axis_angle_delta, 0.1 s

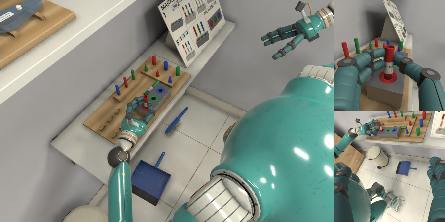R 241 -290 273, 52 63 -57, 55 -76 -34, 126, tips 0 -75 146, 12 74 147, -12 74 147. L 497 69 93, 43 -90 0, -90 -43 -2, 11, tips 0 14 146, 12 -14 146, -12 -14 146. Base. Camera 64 391 790, 40 -41 -82, -73 -69 -2

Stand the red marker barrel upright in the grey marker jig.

right position: 0.1 -0.1 0.0; thumb: 0.0 0.4 0.0; index: 0.0 -0.4 0.0; middle: 0.0 -0.4 0.0
left position: 0.0 0.0 -0.2; rotation: 0.80 0.59 -0.13 0.2; gripper: 0.0; thumb: 0.0 -0.9 -0.4; index: 0.0 0.8 -0.3; middle: 0.0 0.7 -0.2
